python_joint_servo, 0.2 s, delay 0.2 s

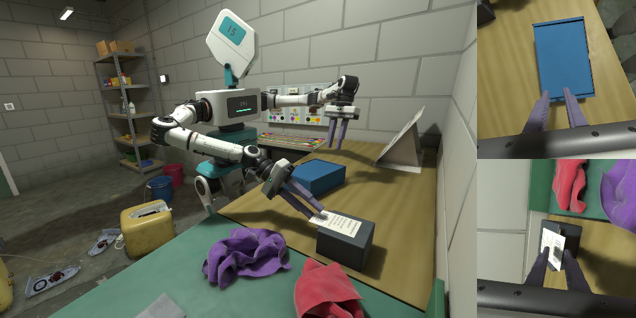R joints 83 51 -104 95 -161 36 -9, 696 -251 87, 87 11 -49, -48 -6 -87, 30. L joints 89 29 -72 70 96 -98 -54, 556 139 169, -3 -25 -97, -99 12 0, 30. Torso joints 333. Base. Camera 959 -747 437, -72 61 -32, 66 75 -6
right.servo_j([1.457, 0.887, -1.809, 1.657, -2.813, 0.636, -0.153])
right.gripper.move(0.030)
left.servo_j([1.553, 0.507, -1.260, 1.227, 1.667, -1.704, -0.943])
left.gripper.move(0.030)
torso.move(0.333)
base.move(0.000, 0.000, 0.000)

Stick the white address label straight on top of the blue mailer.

right.servo_j([1.457, 0.887, -1.809, 1.655, -2.813, 0.635, -0.153])
right.gripper.move(0.002)
left.servo_j([1.553, 0.506, -1.260, 1.224, 1.667, -1.704, -0.944])
